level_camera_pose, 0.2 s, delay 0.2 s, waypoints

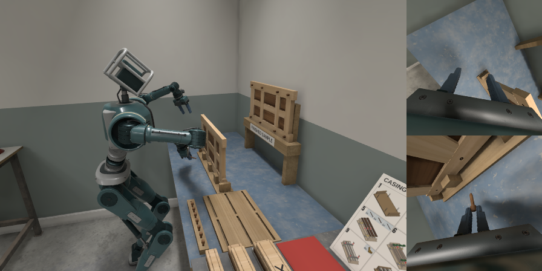R -108 623 1373, 26 81 53, -3 55 -83, 11. L -137 397 1690, 37 91 19, 80 -21 -56, 59. Base. Camera 692, -1 33 94, 100 3 0
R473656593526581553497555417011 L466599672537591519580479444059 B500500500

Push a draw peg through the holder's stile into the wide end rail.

R471655607539577550506552415000 L466599673537591518580479444058
